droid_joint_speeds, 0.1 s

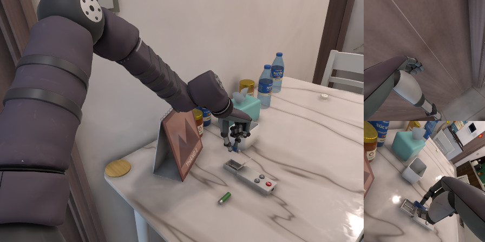R joints 16 38 -55 100 -17 10 45, 289 -770 102, -16 3 -99, 12 -99 -5, 0, tips 15 31 139, 16 55 141, 7 37 68, -9 36 59, -23 35 53. L joints -19 18 19 109 119 -48 -111, 489 -34 293, 0 0 -100, -100 0 0, 114, tips 15 24 137, 21 -109 141, 4 -109 141, -13 -110 136, -28 -111 118. Torso joints 495. Camera -197 -266 610, 72 -47 -51, -57 -82 -5

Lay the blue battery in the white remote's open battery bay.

[0.00, 0.00, 0.00, 0.00, 0.00, 0.00, 0.00, 1.00, 0.000, 0.000, 0.000, 0.000, 0.000, 0.000, 0.000, 0.000, 0.000, 0.000, 0.000, 0.000, 0.000, 0.000, 0.000, 0.00, 0.00, 0.00, 0.00, 0.00, 0.00, 0.00, 0.00, 0.000, 0.000, 0.000, 0.000, 0.000, 0.000, 0.000, 0.000, 0.000, 0.000, 0.000, 0.000, 0.000, 0.000, 0.000, 0.000]
